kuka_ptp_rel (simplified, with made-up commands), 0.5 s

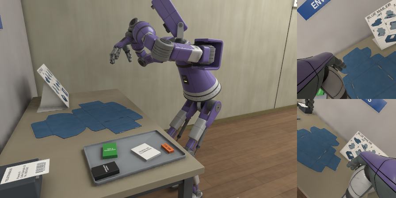R joints 10 69 76 132 94 -110 24, 302 -397 1109, 0 0 -100, 100 0 0, 96, tips 15 -12 123, 21 106 124, 4 106 125, -13 107 122. L joints 124 3 -64 100 59 -115 81, 476 -91 1116, 0 0 -100, -100 0 0, 96, tips 15 12 123, 21 -106 124, 4 -106 125, -13 -107 122. Torso joints 386. Base. Camera 996 971 1230, -53 -80 -29, -83 56 -1

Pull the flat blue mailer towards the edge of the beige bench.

R: PTP_REL {A1 0.00, A2 0.08, A3 -0.02, A4 0.06, A5 0.03, A6 0.02, A7 0.12}
L: PTP_REL {A1 -0.03, A2 0.09, A3 0.03, A4 0.08, A5 0.02, A6 0.01, A7 -0.01}
SET_base({forward 3.8, left -19.0, turn_left -0.30})
